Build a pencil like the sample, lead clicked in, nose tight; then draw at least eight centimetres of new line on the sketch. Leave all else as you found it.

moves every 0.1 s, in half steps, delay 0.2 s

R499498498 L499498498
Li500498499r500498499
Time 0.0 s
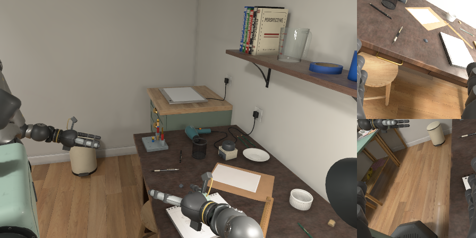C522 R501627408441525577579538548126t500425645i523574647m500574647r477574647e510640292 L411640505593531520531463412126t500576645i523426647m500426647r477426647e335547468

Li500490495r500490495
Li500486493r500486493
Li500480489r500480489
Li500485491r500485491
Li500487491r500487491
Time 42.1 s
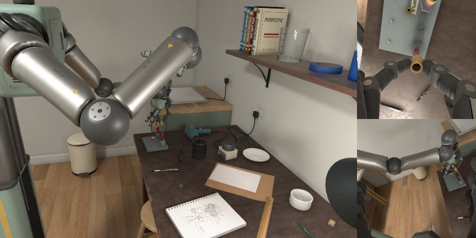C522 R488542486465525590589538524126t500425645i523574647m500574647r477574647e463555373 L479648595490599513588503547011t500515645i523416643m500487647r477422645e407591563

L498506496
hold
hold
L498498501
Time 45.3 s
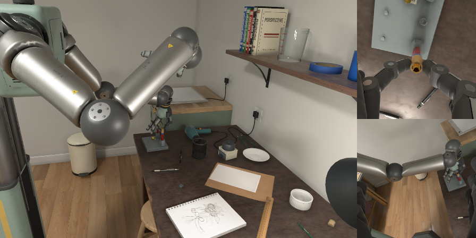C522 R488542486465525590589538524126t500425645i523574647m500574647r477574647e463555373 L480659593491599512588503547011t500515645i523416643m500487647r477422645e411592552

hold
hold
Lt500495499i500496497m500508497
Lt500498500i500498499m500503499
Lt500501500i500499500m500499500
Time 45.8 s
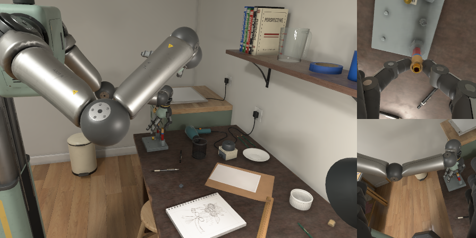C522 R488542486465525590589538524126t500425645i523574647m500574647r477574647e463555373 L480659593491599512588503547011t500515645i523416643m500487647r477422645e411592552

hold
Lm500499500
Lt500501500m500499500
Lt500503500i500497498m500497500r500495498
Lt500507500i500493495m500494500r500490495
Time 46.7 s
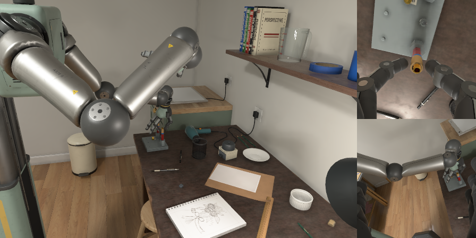C522 R488542486465525590589538524126t500425645i523574647m500574647r477574647e463555373 L480659593491599512588503547023t500521645i523410639m500481647r477414641e411593552

Li500496496r500492494
hold
L496498502t500498500i500498498m500502500r500498498
L495498504504506498500t500497499m500505498
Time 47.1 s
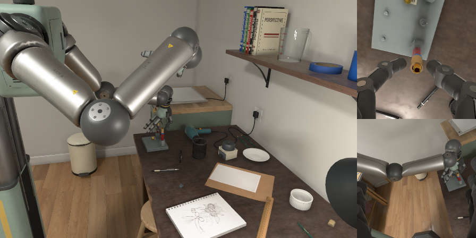C522 R488542486465525590589538524126t500425645i523574647m500574647r477574647e463555373 L480659593491599512588503547025t500522645i523400631m500480647r477400631e411593552

L494496507507514497500t500490496i500503502m500516494r500501500
L490496511514526496500t500498500i500499500m500502500r500498498
L487496519520538495500t500493498i500501501m500509497r500498498
L482500522523546493500t500492498i500504504m500510497r500501501
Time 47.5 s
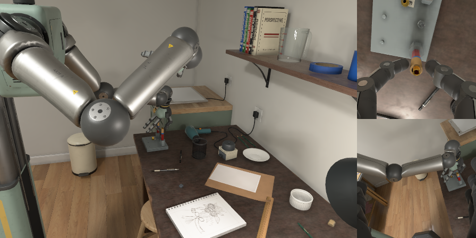C522 R488542486465525590589538524126t500425645i523574647m500574647r477574647e463555373 L479659594492599515591500542016t500519644i523399630m500485645r477401632e409594552

L478502524524548491500t500502501i500499499m500495502r500496496
L475504523524550491500r500496496
L475506523525550492500r500496496
L475508523527550492500r500498498e417526469
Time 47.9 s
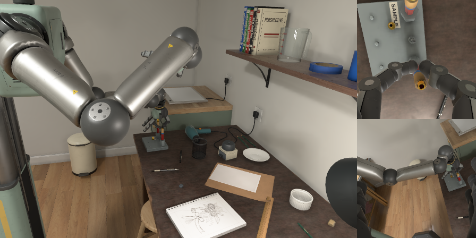C522 R488542486465525590589538524126t500425645i523574647m500574647r477574647e463555373 L477659599505595532599491510002t500513643i523400632m500493643r477403634e396601550

L476508520526550490500e416522467
L474510519526552490500r500498498e417516466
L472512520527550492500e421510473
L473518517527550492500e424504485
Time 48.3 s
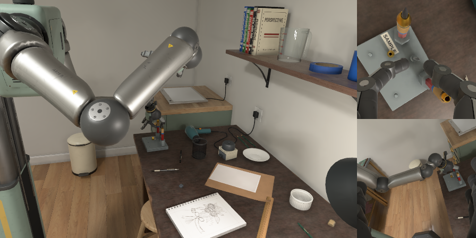C522 R488542486465525590589538524126t500425645i523574647m500574647r477574647e463555373 L472661604525586543594487470017t500518645i523398629m500483647r477403634e377607544

L477522508524550491500r500496496e429498500
L484526499524552491500e434492514
L491526491524550491500r500495496e444490527
L497524484524548491500
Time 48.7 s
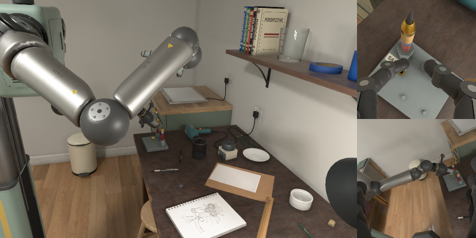C522 R488542486465525590589538524126t500425645i523574647m500574647r477574647e463555373 L467665607548575545575492434018t500518645i523397629m500483647r477405636e360608540

L500520482523544492500
L502514486517534494500r500496496
L500508491510522498500r500496497
L500502496504512498500
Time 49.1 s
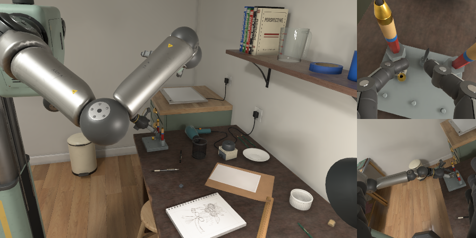C522 R488542486465525590589538524126t500425645i523574647m500574647r477574647e463555373 L467670604567564537547502412018t500518645i523397629m500483647r477401633e350605546

hold
hold
hold
hold
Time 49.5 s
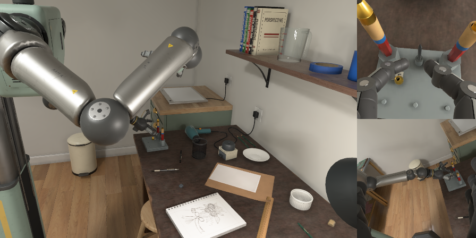C522 R488542487465525590589538524126t500425645i523574647m500574647r477574647e463555373 L468671603572562532537506407018t500518645i523397629m500483647r477398630e348604549

L500498500
hold
L500498500
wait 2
L505502502
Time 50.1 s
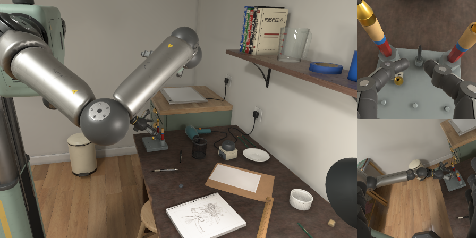C522 R488542486465525590589538524126t500425645i523574647m500574647r477574647e463555373 L468671603572562532537506407018t500518645i523397629m500483647r477398629e348604549

L514504502
L520504504
L520504506
L519502507502498499500
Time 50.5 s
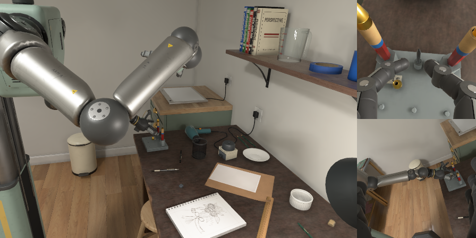C522 R488542486465525590589538524126t500425645i523574647m500574647r477574647e463555373 L470671603572562532537506407018t500518645i523397629m500483647r477398629e350605550

L512498506
L505498502500500500500
hold
L498498501
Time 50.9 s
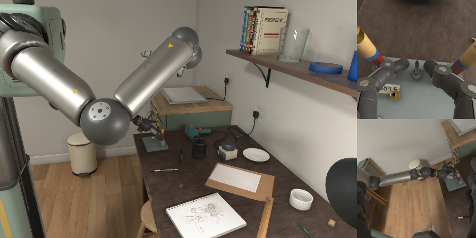C522 R488542486465525590589538524126t500425645i523574647m500574647r477574647e463555373 L474672604572561533538506408018t500518645i523397629m500483647r477398629e355605550

hold
Lt500499500m500502500
Lt500496500m500505500
Lm500505500
Lt500496500m500505500
Lt500496500m500505500
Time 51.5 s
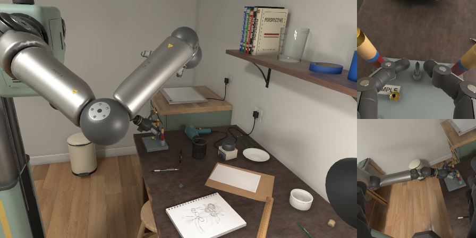C522 R488542486465525590589538524126t500425645i523574647m500574647r477574647e463555373 L474672605572561533537506407015t500518645i523397629m500485647r477398629e355605550

Lt500496500m500505500
Lt500496501m500506500
Lt500496501m500506500
Lt500499499i500501501m500504498
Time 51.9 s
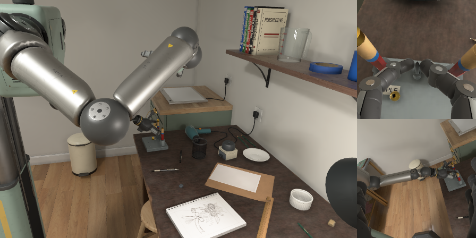C522 R488542486465525590589538524126t500425645i523574647m500574647r477574647e463555373 L474672605572561533537506407005t500513645i523397629m500490647r477398629e355605550

Lt500496497i500504504m500508495r500505504
Lt500495497i500506505m500508495r500506505
Lt500493497i500506505m500509496r500506505
Li500506505m500508497r500506505
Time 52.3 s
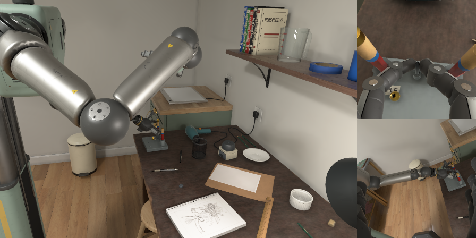C522 R488542486465525590589538524126t500425645i523574647m500574647r477574647e463555373 L474672605572561533537506407002t500512645i523398630m500493647r477398630e355605550

Li500506505r500506505
Lt500494498i500507505m500509497r500507505
Li500504503
L497492499r500502501
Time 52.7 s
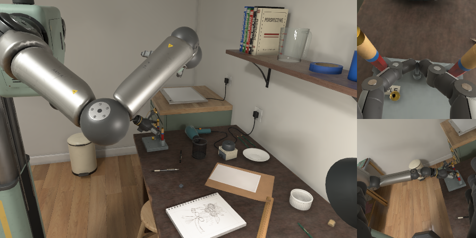C522 R488542486465525590589538524126t500425645i523574647m500574647r477574647e463555373 L474672605572561533537506407001t500511645i523405636m500493646r477406636e355605550

L497482499i500501501r500503501
L497466499i500501500r500503502
L499450498500496500500r500505503
L498432496500484500500i500499499r500505503e490502485
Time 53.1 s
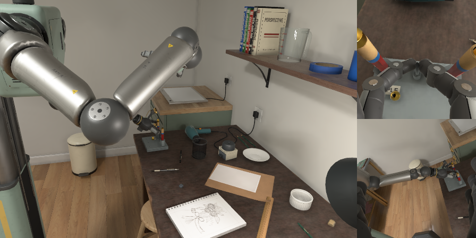C522 R488542486465525590589538524126t500425645i523574647m500574647r477574647e463555373 L474670604572561533537506407001t500511645i523409639m500493647r477411639e354605550

L500416491500474500500r500503501e499506470
L506410484502464499500e519510456
L509414476502458499500r500502500e538512455
L511428466500464500500
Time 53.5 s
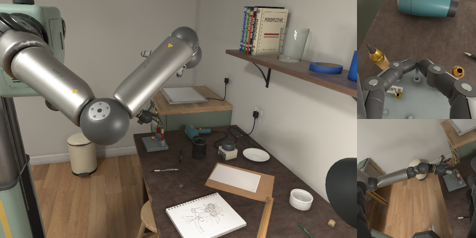C522 R488542487465525590589538524126t500425645i523574647m500574647r477574647e463555373 L474656604568561541547506412001t500511645i523413641m500493647r477416643e352606547

L512448461500470500500
L514472460500476500500
L512492461500484500500
L507508472503490501500
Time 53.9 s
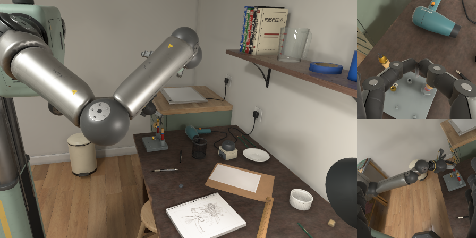C522 R488542486465525590589538524126t500425645i523574647m500574647r477574647e463555373 L476641598555561557569506428001t500511645i523413641m500493647r477418643e361608538

L502512486
L499508498500498500500
hold
hold
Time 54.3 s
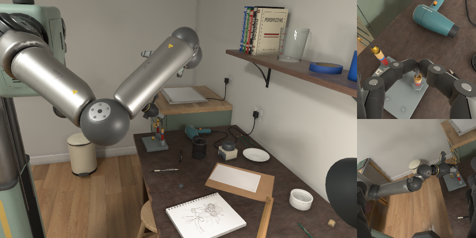C522 R488542486465525590589538524126t500425645i523574647m500574647r477574647e463555373 L478641591550561562575507434001t500511645i523413641m500493647r477419643e367608533

hold
L500500500
L503502501
hold
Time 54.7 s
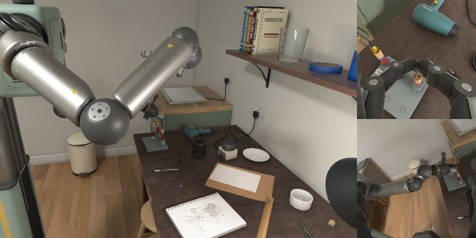C522 R488542486465525590589538524126t500425645i523574647m500574647r477574647e463555373 L479642592550561562575506434001t500511645i523413641m500493647r477419643e368608533

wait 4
L496500502
hold
hold
hold
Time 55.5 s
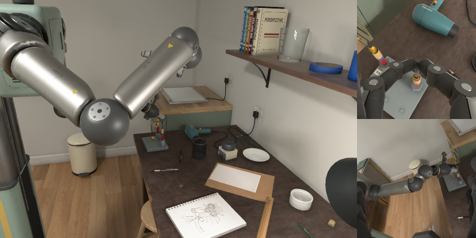C522 R488542486465525590589538524126t500425645i523574647m500574647r477574647e463555373 L479642592550561562575506434001t500511645i523413641m500493647r477419643e368608533

hold
L497500499
L497502499
L497504499
L498504501
L496504502
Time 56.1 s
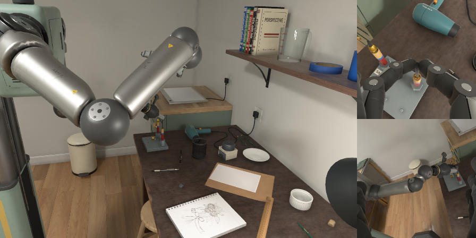C522 R488542486465525590589538524126t500425645i523574647m500574647r477574647e463555373 L479643592550561562575506434001t500511645i523413641m500493647r477419643e368608533

L498506501
L498508501
L498508501
L497510499
